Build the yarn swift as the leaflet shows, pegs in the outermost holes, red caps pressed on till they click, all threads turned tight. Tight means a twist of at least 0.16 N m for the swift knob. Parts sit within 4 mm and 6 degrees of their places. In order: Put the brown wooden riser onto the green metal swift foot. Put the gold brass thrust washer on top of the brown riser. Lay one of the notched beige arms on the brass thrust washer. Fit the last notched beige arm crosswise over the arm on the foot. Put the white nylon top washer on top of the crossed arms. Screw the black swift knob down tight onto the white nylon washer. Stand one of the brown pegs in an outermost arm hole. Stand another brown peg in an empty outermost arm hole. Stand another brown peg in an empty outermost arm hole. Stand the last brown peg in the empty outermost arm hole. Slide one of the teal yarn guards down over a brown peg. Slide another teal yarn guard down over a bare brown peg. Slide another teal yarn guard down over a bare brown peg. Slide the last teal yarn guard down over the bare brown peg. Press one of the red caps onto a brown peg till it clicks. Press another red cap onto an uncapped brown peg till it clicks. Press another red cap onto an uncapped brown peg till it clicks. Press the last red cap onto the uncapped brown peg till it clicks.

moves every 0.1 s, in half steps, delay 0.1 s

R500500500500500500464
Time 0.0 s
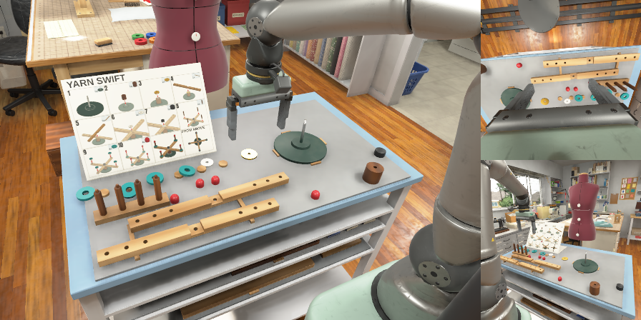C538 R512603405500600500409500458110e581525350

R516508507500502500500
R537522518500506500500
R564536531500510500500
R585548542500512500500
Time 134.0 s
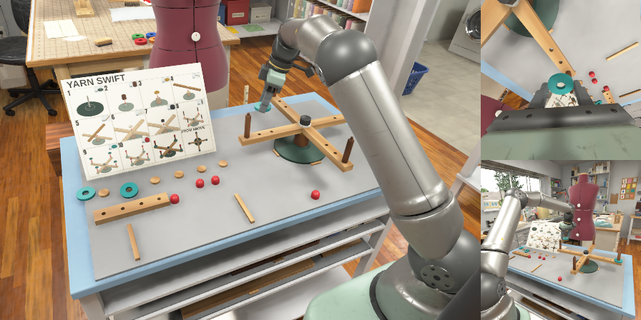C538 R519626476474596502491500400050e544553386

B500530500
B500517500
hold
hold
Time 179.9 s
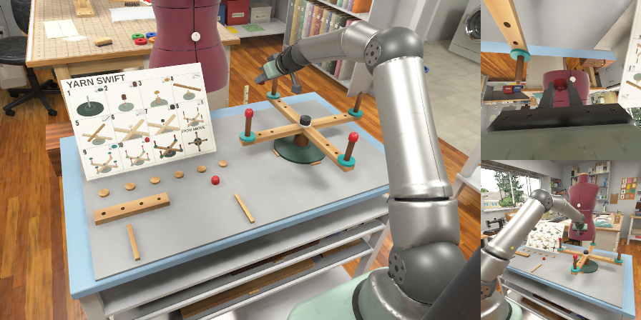C538 R522624522455567559421500439025e571556404

R562498598502526499500
R552506583503524501500
R535512557503518501500
R518508529500510500500
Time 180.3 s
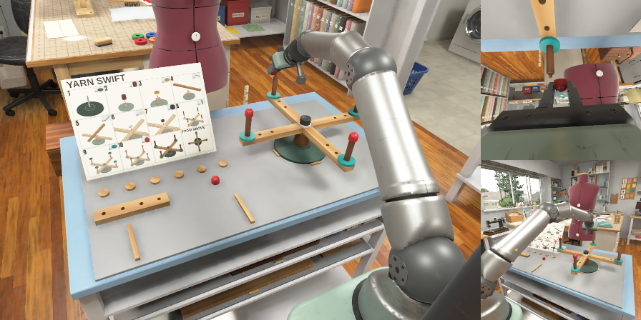C538 R535625541466567566411500454025e568570414

R506504509500504500500
hold
hold
R500504500
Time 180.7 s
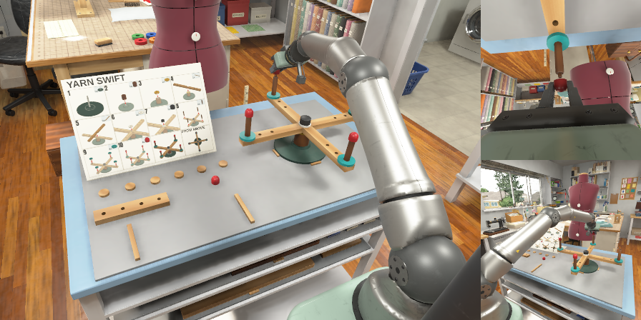C538 R537626545469567568409500458025e567574416

R502506499
R502510499
R500512500
R500514500
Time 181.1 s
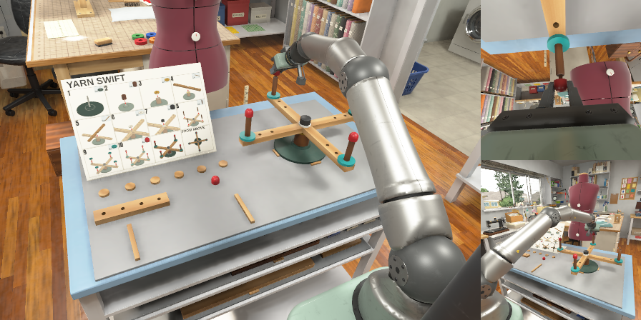C538 R537627545469567568409500458025e567574416

R500516500497500499500
R499516498
R497518499500500500500
R500516500
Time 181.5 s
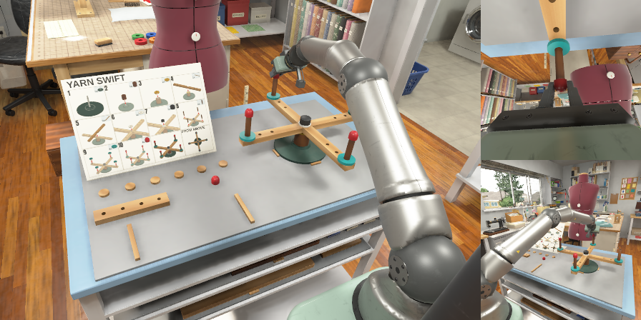C538 R537630544469568567409500458025e567575417

R502522499
R500536500
R500548500
R499548498
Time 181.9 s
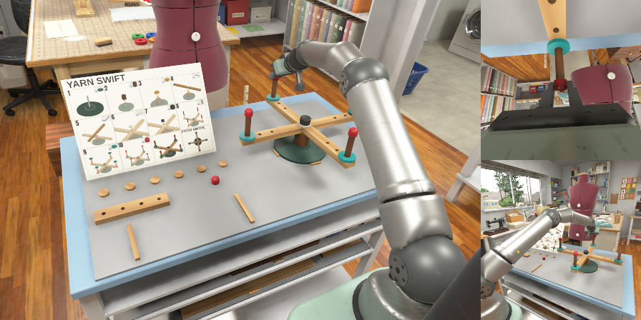C538 R537632545469566569409500458025e568575417

R501540497
R501522497
R502504499
R503496501
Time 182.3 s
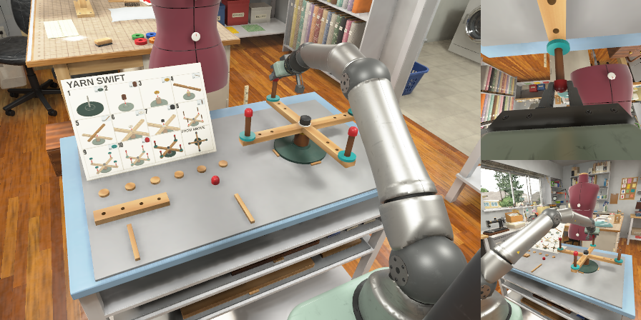C538 R537633545468565569409500458025e568575417

R504492500
R502488499
R500484500
R499484498
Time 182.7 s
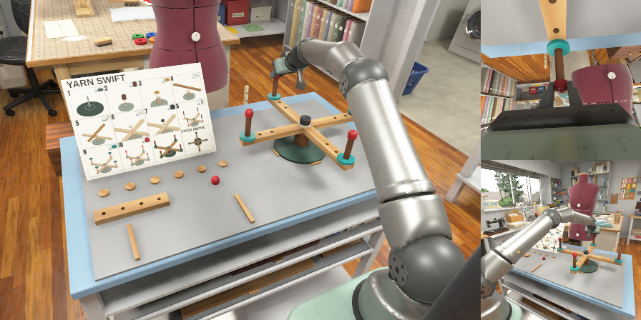C538 R538631545469567567409500458024e568576417

R502486499
R502490499
hold
hold
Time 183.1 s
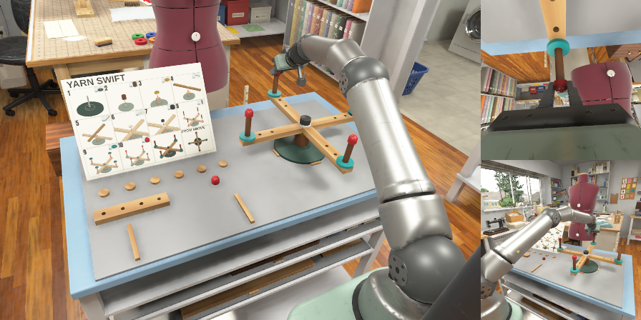C538 R538628545469567567409500458024e567575416

R500502500
R500506500
R500508500
R500508500
hold
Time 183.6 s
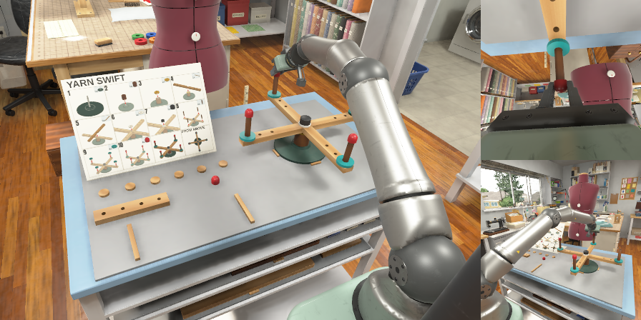C538 R538629545469567567409500458024e567575417

R499502498500500500517
hold
hold
hold
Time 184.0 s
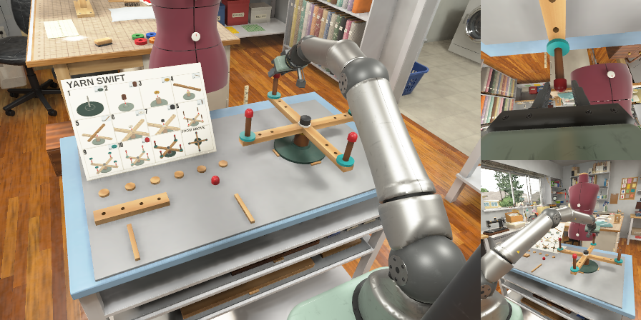C538 R537629545469567567409500458041e567575417

R500496500
R500474500
R499450496497502499500
R489452477496506500500
R475468452494508500500
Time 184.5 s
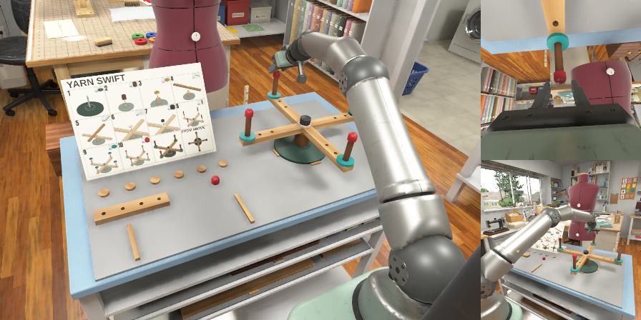C538 R537622544470568567409500459041e566571414

R459480422491512499500e451424435
R447490398490516497500
R439496384488516498500
R441498382488514498504
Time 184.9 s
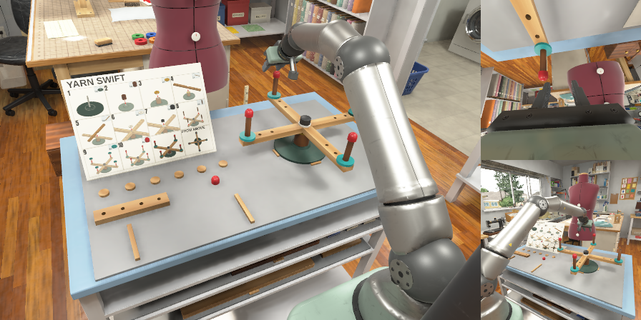C538 R529619528476572565406498467041e557558402

R441500383488514498500
R439500382488516498500
R439500382488516498500
R439500382488516498500
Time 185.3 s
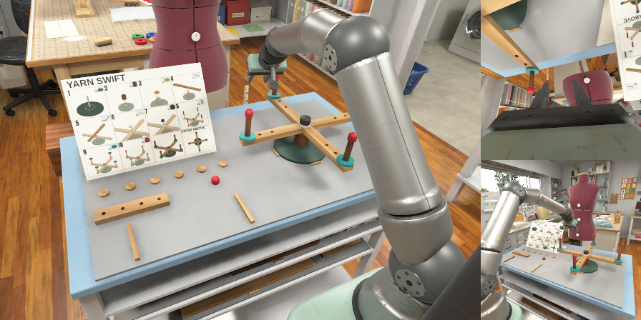C538 R516618502483577562403497478045e545546382

R439502384488516498500
R439504384488516498500
R439516382487516499500
R442530385487518499500
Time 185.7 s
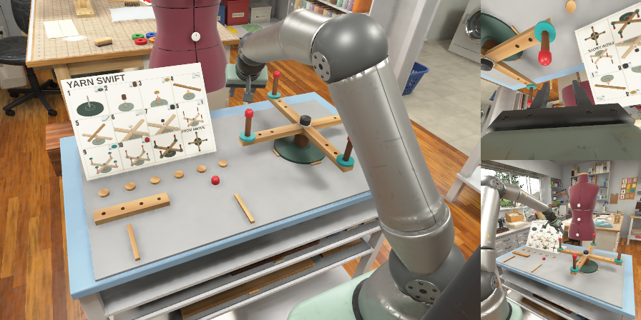C538 R502618476491582557401496490045e536540362

R446554395486520497500e451516440
R453576407484520498500e444528455
R463600428484520498500
R476616449486520497500
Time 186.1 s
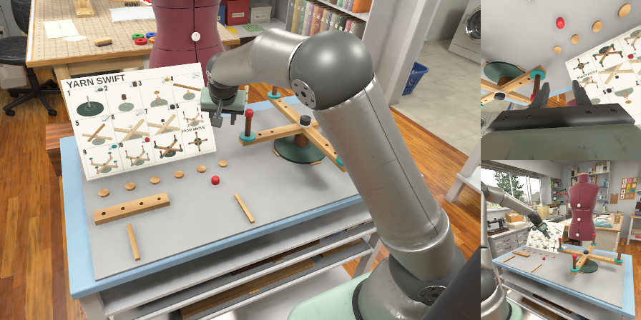C538 R489632451501588547400497507045e523545348

R486624469487516499500
R495622483489514500500
R502600493491512499500
R499570498494508500500
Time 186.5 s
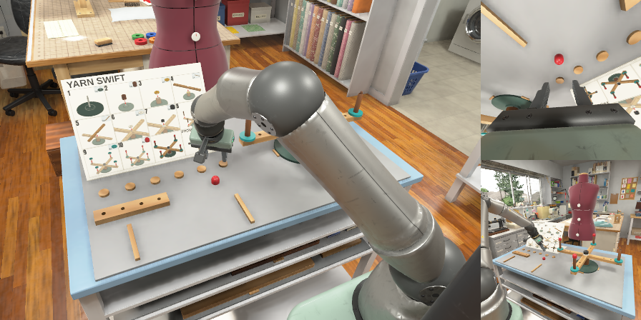C538 R487656445507592539402499519045e514554352

R500534500
R500510500
R499500498500500500500
hold
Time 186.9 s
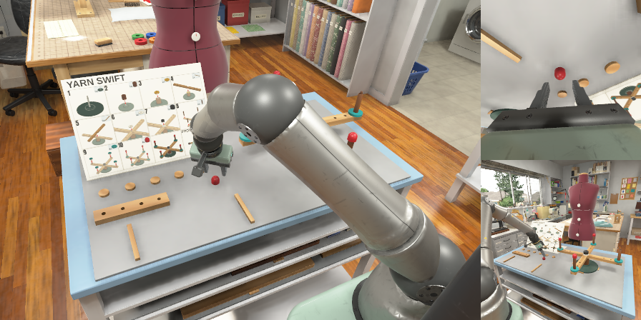C538 R487666445508593536403500522045e511559355

R500502500
R500518500
R500536500
R501538502
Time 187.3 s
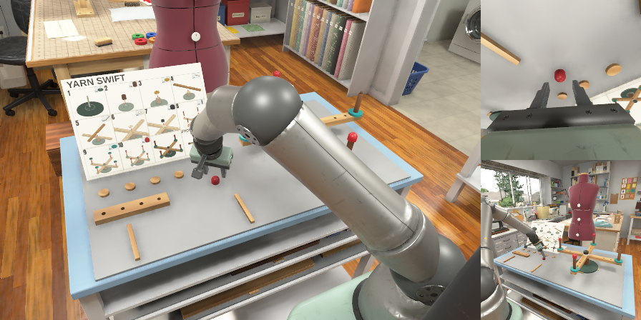C538 R487669444508593536403500523045e510560355

R503528501
R502520499
R500514500499500498460
R498506501500500500460
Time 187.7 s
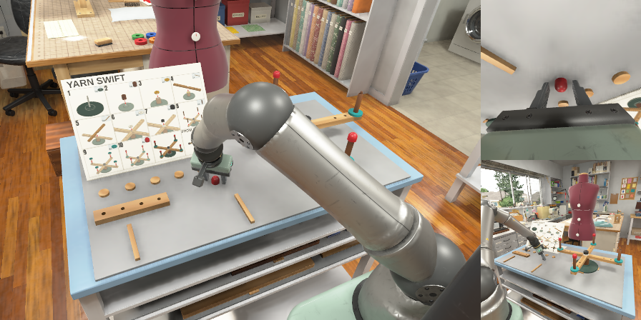C538 R487675445509593536403500523028e508564357

R500502500500500500472
hold
R500496500
R500472500
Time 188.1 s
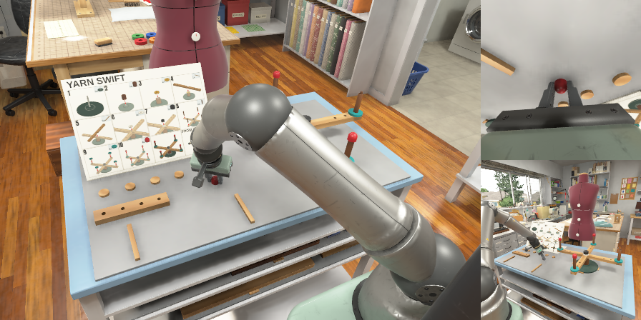C538 R487675445509593536403501523024e508564357

R500440500
R500408500
R503386503
R514378508
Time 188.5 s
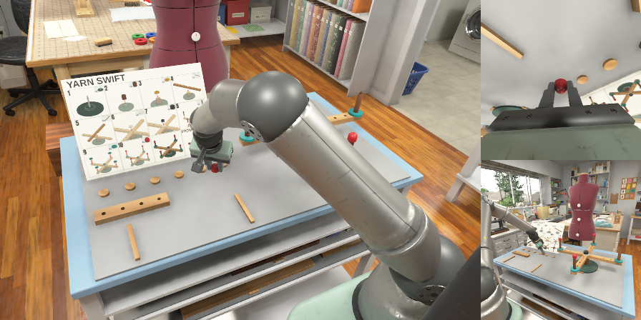C538 R487659445509593536403500523024e512558354

R525378514
R543390526e548456492
R561402536e548462503
R581424548e550466517
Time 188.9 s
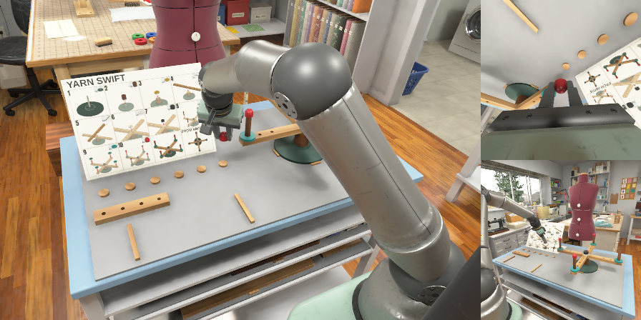C538 R495634449509593536403500523024e522546351

R595444555e549474526
R601468561e544482534
R607484563e538488541
R609494565e535494544
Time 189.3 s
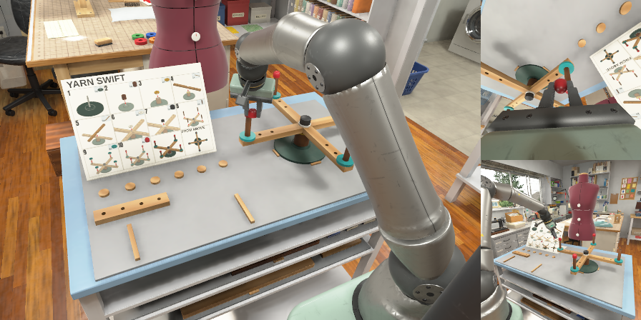C538 R516623461509593536403500523024e533540356

R608500563
R607502563
R607500563
R609500565
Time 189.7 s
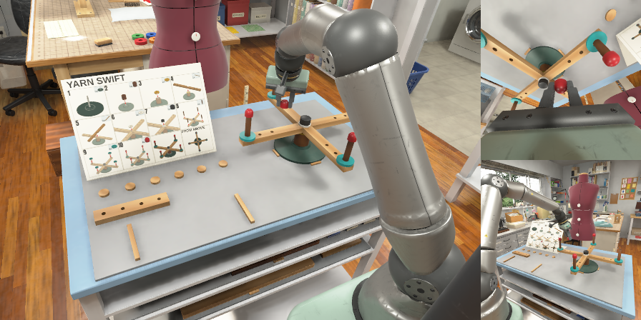C538 R540623476509593536403501523024e541540367

R608500563
R608500563
R608500563
R609500565e540528564
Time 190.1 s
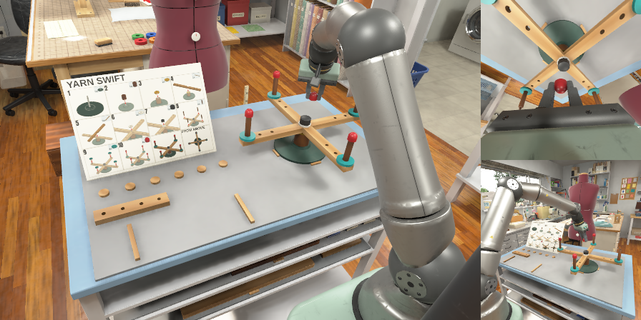C538 R565623490509593536403501523024e550543380

R607502563e543532565
R607502563e549536565
R608502563e556542566
R607506563e562548564
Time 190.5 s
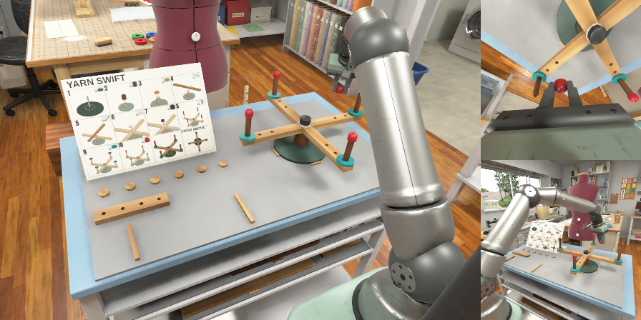C538 R589623504509593536403501523024e560550395

R601510559e563552561
R580514546e552546546
R550518530
R525512514
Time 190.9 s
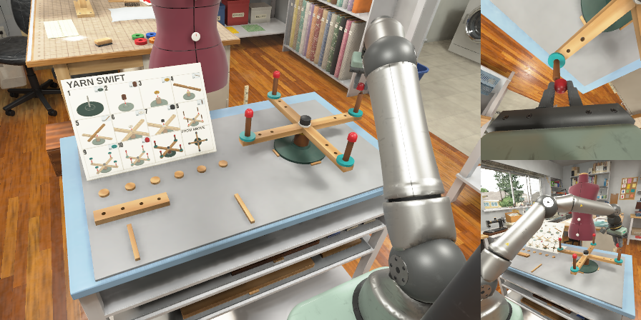C538 R609626515509593536403500523024e573561408

hold
hold
hold
R498502501
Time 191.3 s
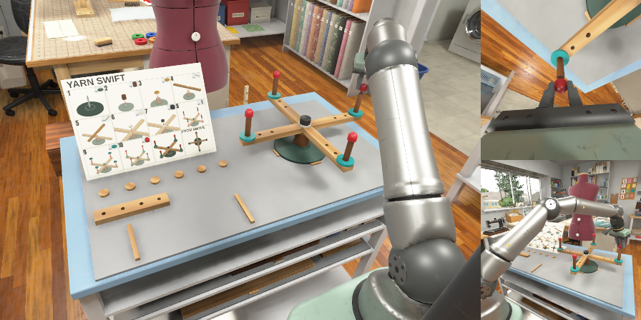C538 R611627517509593536403500523024e576563410

R498506501499500503500
R498510501
R500514500
R500514500
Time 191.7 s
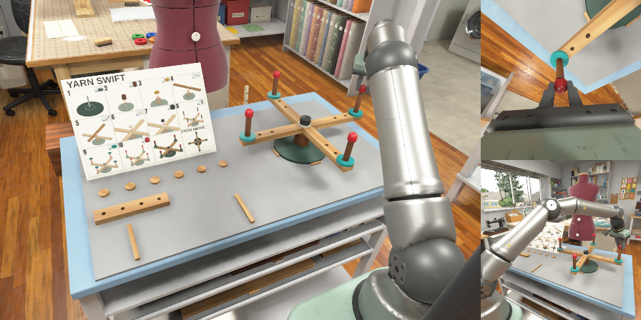C538 R611628517508593536403499523024e576564411

R500514500
R500516500
R500516500
R500518500
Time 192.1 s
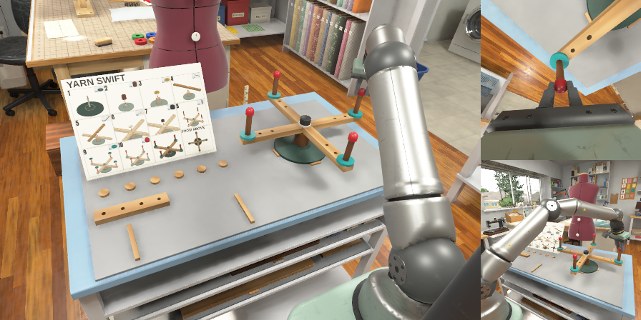C538 R611632517508593536403500523024e576564411

R499520498
R497528499
R498538501
R497538499
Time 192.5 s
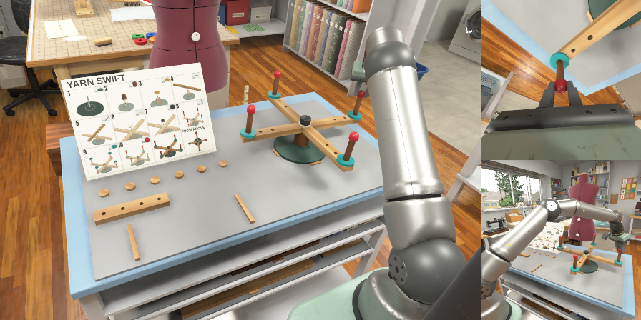C538 R611633517508592537403500523024e576564411

R497532499
R497518499
R497504499
R497496499
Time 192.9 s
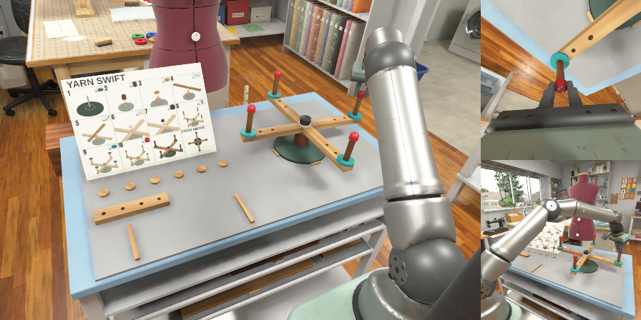C538 R611633517508593537403500523024e576564411

R498490501
R498488501
R498486501
R500484500
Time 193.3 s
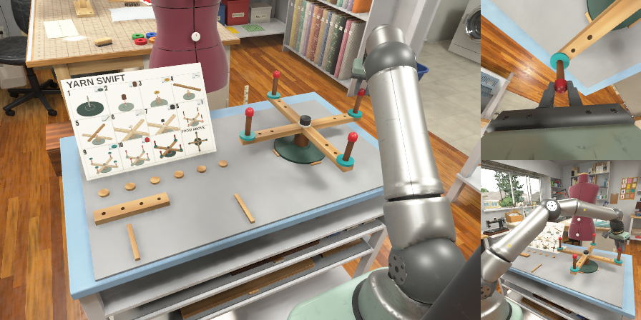C538 R610631517508593536403500523024e576564411

R500486500
R500490500
hold
hold
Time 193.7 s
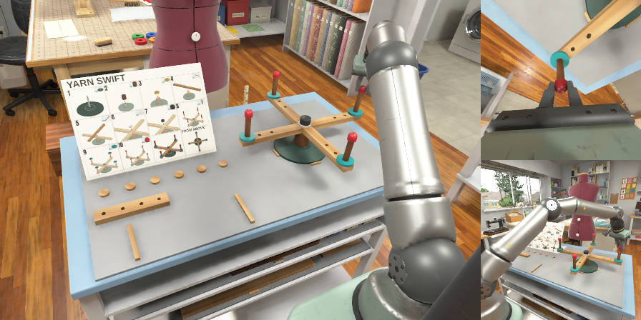C538 R610628517508593536403500523024e576564411

hold
R500504500
R499508498
R499510498501500497500
R498508501
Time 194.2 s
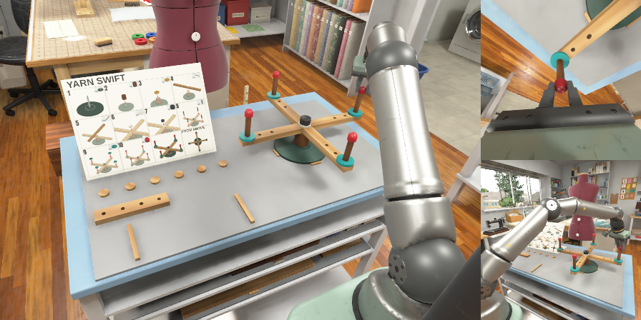C538 R610630517508593536403500523024e576564411

hold
R500502500500500500518
hold
hold
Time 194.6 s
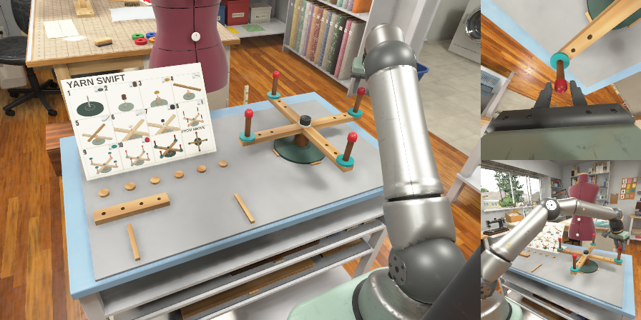C538 R610630517509593536403501523042e576564411

hold
R502496499
R500472494498500501500
R497446482496500501528
R493432449490500502500
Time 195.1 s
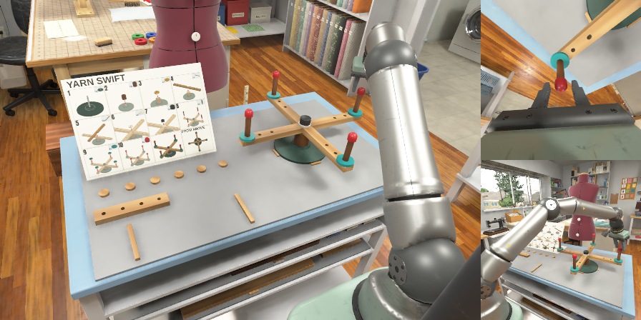C538 R610626516509593535403500523042e576561409

R487430417484500504500
R484428403483500505500e482440443
R485430407483500505500
R488446425484500504500
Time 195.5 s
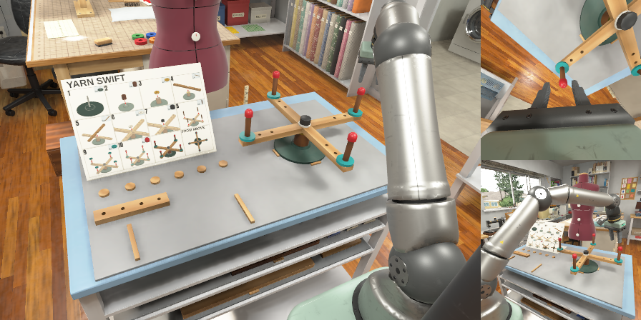C538 R608612500506596527403500523056e573551400

R491462445488500503500
R495482472
hold
R500500500498500501500
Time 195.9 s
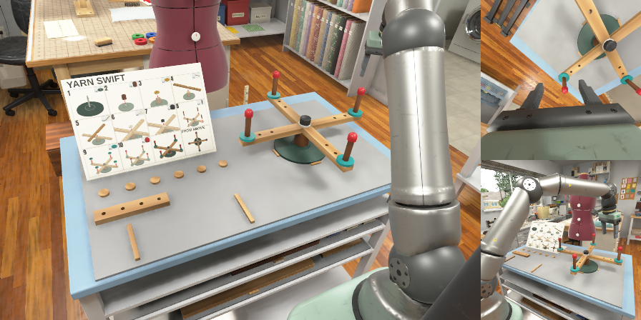C538 R606603488505598519403500522070e572544392

hold
hold
hold
hold
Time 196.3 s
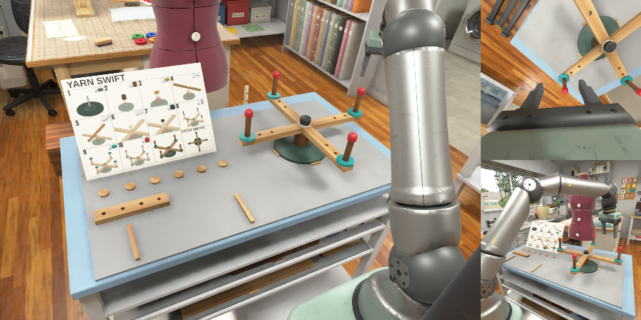C538 R606603488504598518403500522070e572545392

hold
hold
hold
hold
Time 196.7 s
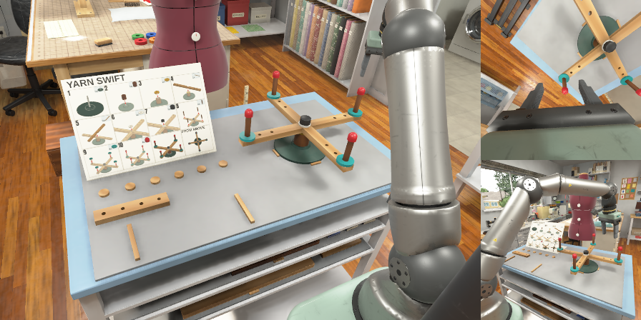C538 R606603488504598518403500522070e572545392

hold
hold
hold
hold
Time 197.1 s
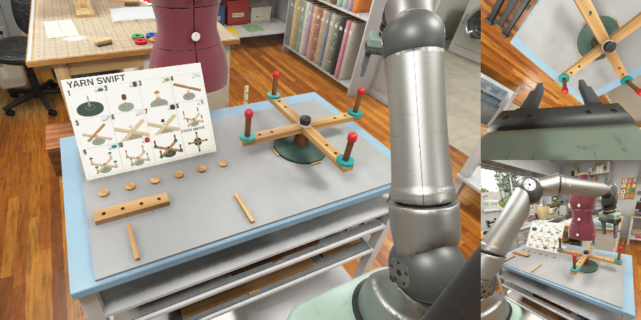C538 R606603488504598518403500522070e572545392

done
